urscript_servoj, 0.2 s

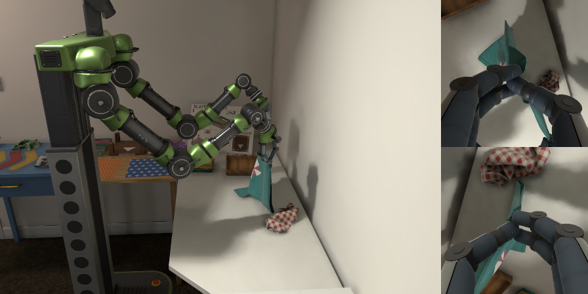R joints -16 37 88 9 -79 165, 706 -29 271, 12 0 -99, -84 -53 -10, 0, tips 0 -4 141, 12 6 145, -12 5 144. L joints 2 40 95 21 -92 155, 709 209 333, 11 0 -99, 86 -50 10, 0, tips 0 0 140, 12 -1 143, -12 -2 143. Torso joints 641. Base. Camera 427 -1431 914, 5 92 -38, 100 -5 0
servoj([-0.2784, 0.6413, 1.5320, 0.1569, -1.3851, 2.8770]) # right
rq_move(255) # right
set_thumb([0.000, -0.004, 0.141]) # right
set_index([0.012, 0.006, 0.145]) # right
set_middle([-0.012, 0.005, 0.144]) # right
servoj([0.0435, 0.6905, 1.6556, 0.3592, -1.6121, 2.7014]) # left
rq_move(255) # left
set_thumb([0.000, 0.000, 0.140]) # left
set_index([0.012, -0.001, 0.143]) # left
set_middle([-0.012, -0.002, 0.143]) # left
set_torso([0.641])
set_base([0.000, 0.000, 0.0000])

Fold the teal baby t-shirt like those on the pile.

servoj([-0.2746, 0.7033, 1.5351, 0.1526, -1.4272, 2.8754]) # right
set_thumb([0.000, 0.013, 0.130]) # right
set_index([0.012, -0.010, 0.136]) # right
set_middle([-0.012, -0.011, 0.136]) # right
servoj([0.0415, 0.7659, 1.6428, 0.3574, -1.6458, 2.7143]) # left
set_thumb([0.000, -0.014, 0.131]) # left
set_index([0.012, 0.012, 0.136]) # left
set_middle([-0.012, 0.013, 0.135]) # left
set_base([0.000, 0.000, 0.0004])
